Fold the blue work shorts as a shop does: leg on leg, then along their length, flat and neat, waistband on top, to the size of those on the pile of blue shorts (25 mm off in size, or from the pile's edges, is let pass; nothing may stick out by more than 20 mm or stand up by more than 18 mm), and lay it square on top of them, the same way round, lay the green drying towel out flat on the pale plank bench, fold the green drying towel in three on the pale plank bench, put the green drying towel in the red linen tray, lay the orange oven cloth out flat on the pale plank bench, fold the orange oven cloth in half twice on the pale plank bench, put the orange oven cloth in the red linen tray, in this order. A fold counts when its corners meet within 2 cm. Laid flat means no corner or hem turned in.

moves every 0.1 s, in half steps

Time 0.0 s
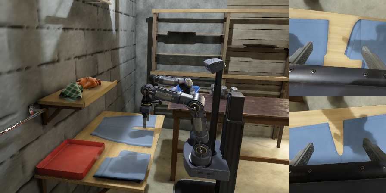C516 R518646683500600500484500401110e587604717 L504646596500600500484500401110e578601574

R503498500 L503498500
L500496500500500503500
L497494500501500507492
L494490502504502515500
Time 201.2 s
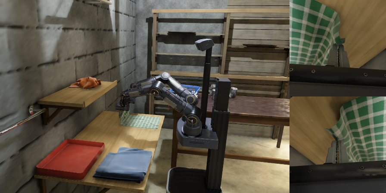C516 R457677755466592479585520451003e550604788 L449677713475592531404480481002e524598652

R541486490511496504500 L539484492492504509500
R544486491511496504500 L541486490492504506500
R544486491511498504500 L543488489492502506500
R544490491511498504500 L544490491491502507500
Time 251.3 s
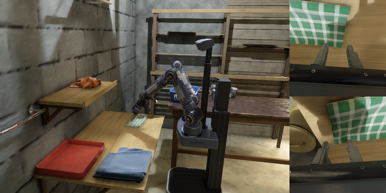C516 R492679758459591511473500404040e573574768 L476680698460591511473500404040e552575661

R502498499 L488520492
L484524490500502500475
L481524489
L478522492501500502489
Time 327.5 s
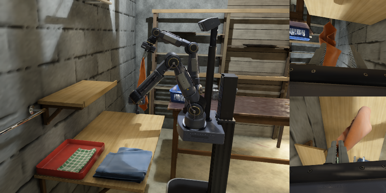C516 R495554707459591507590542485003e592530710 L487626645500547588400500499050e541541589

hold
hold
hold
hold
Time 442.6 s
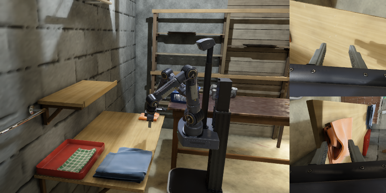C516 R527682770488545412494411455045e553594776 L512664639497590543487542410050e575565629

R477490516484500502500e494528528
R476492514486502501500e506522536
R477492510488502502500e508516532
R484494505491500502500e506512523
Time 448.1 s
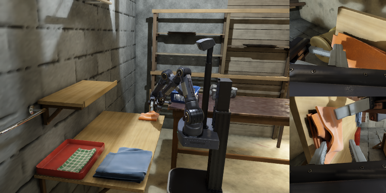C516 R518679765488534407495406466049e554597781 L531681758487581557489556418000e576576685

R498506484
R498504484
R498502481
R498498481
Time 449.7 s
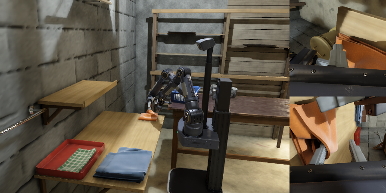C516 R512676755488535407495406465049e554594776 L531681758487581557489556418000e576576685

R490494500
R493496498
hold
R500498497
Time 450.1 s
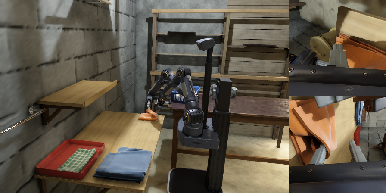C516 R510676755488535407495406465049e553594776 L531681758487581557489556418000e576576685

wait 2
R503498498 L502500499
R506500498e498498494 L503502500
R512502498e498498494 L501506502
R513502497 L501508502
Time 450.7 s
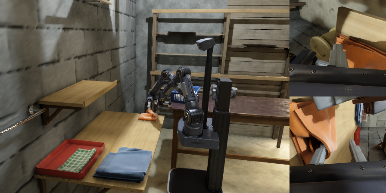C516 R511676755488535407495406465049e553594775 L531682758487581557489556418000e576576686

R513502497 L501508502
R514502499 L501508502
R513502497 L501506502
R509500498 L500504500
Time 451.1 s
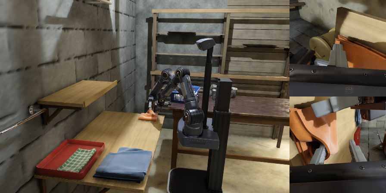C516 R513677755488535407495406465049e554593776 L531683759487581557489556418000e574577687

hold
L502500499
hold
hold
L497498500
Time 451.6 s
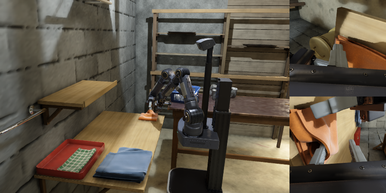C516 R514677755488535407495406465049e554593776 L531684759487581557489556418000e574577687

L493500501
L488502502
L488504504
L492506503
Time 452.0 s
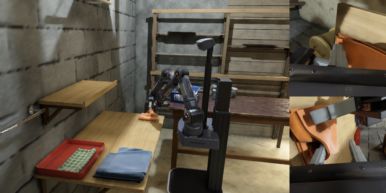C516 R514677755488535407495406465049e554593776 L529685760487581557489556418000e573578688

L497510500
L503512498
L503514498
L506514498
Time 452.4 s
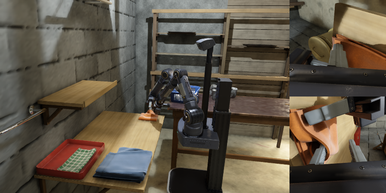C516 R514677755488535407495406465049e554593776 L529687760487581557489556418000e570579688

L503514498
L503512498
L503508498
L503504498
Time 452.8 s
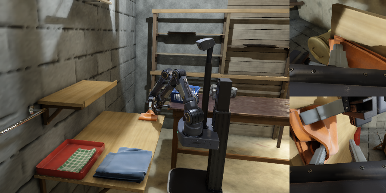C516 R514677755488535407495406465049e554593776 L529689760487581557489556418000e567580688

hold
hold
R499498498
R496496498
R490496497
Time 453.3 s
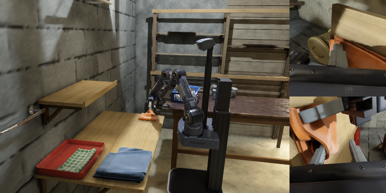C516 R513677755488535407495406465049e554593776 L529689760487581557489556418000e567580688

R488494497
R486494498
R484494500
R484496500
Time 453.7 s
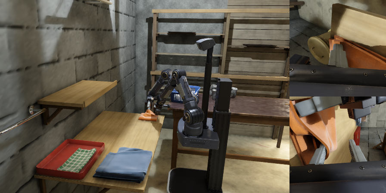C516 R510676756488535407495406465049e553594775 L529689760487581557489556418000e567580688

R484498500
R486498501503500500500
R484498502
R486498501
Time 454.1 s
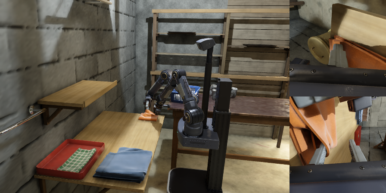C516 R507676756488536408495407464049e552595775 L529689760487581557489556418000e567580688

R486500501
R486500501 L503504498
R484500502503502500500
R487500503
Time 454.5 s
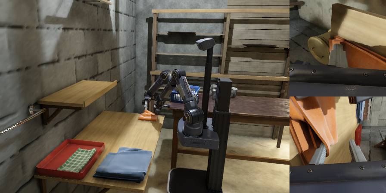C516 R503676757487537408495407463049e551597775 L529689760487581557489556418000e567580688

R493500501
R497500500
R499498498
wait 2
R499498498
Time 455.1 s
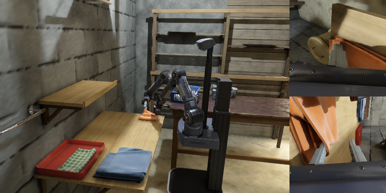C516 R502677757487537408495407463049e550597775 L529689760487581557489556418000e567580688

R494498499
R492498499498500501500
R487500500
R487500500
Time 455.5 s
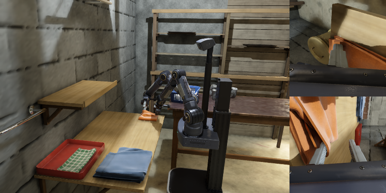C516 R500677757487537408495407464049e549598776 L529689760487581557489556418000e567580688

R488502502499500498500
R490502500497500500500
R487502500
R489502499
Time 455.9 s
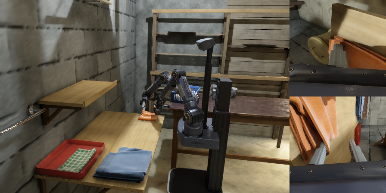C516 R498677758488535407495406465049e548601776 L529689760487581557489556418000e567580688

R488502502498500501500
R488504502
R490504500
R493502501e489512496
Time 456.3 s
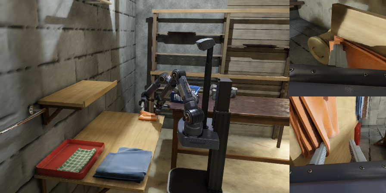C516 R495679758488535407495406466049e546603777 L529689760487581557489556418000e567580688

R494500502498500501500
hold
hold
R499498498
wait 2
R500498500
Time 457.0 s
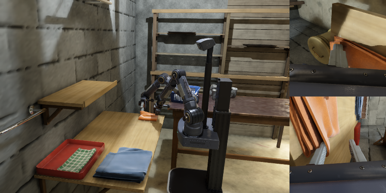C516 R495679759488534407495406467049e545605777 L529689760486581557489556418000e567580688

R501498504
R502500512
R501500514
R504500518
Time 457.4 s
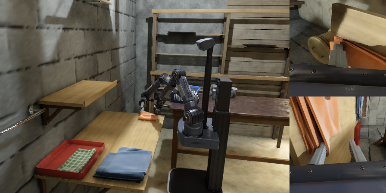C516 R495679761488534407495406467049e545606778 L529689760486581557489556418000e567580688

R505500516
R509500518
R512502516
R514500517
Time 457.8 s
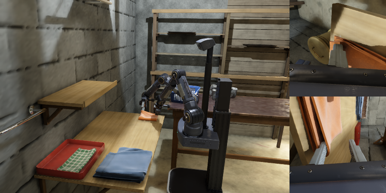C516 R497680765488534407495406466049e546606780 L529689760487581557489556418000e567580688

R512500518503500500500
R511498520
R509498521504500499500
R507498522504500499500
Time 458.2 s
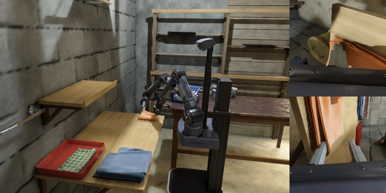C516 R499680769488536407495407464049e547606781 L529689760487581557489556418000e567580688

R508498519506500501500
R508498517506500501500
R511498517507500499500
R512496516507500499500
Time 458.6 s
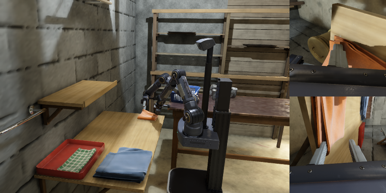C516 R500680773488540409495408461049e548606782 L529689760487581557489556418000e567580688

R514494514507500499500
R516492513507500499500
R518492513507500499500
R519492511507500499500
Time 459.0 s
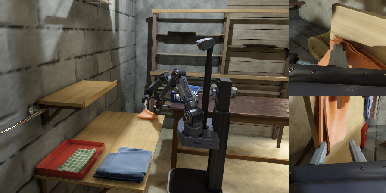C516 R504679776488544411494410457049e550603782 L529689760487581557489556418000e567580688

R516492508507500499500
R514492504e501490492
R510494503503500500500
hold
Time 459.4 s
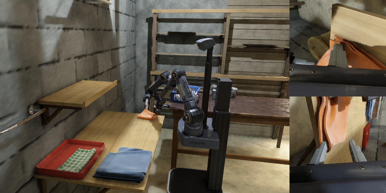C516 R506678778488546412494411454049e551601781 L529689760487581557489556418000e567580688

hold
R503498498
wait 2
R502500503502500499500
R503500510503500500497
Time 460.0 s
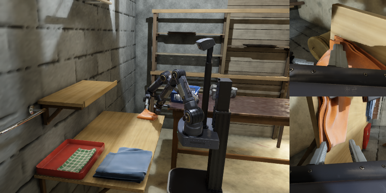C516 R506678778488547413493412453049e551601781 L529689760487581557489556418000e567580688

R505502519504500499500
R505504522507500499491
R505508522513502497500
R503510520519504498494
